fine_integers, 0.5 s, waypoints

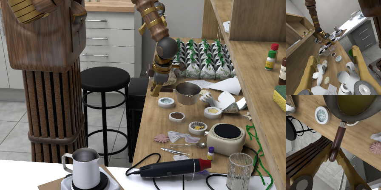R 473 -206 122, -20 33 -92, 14 -92 -36, 6. L 436 175 259, -5 -99 -16, -92 11 -38, 100. Camera 541 -1435 704, -8 90 -44, 100 9 1
47299,-20583,12197,-27660,-2426,2410,582,43575,17516,25942,10410,-16515,13612,10000

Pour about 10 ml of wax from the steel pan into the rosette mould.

41218,-13803,10440,-24287,-6458,3796,16,43564,17511,25936,10437,-16530,13616,10000
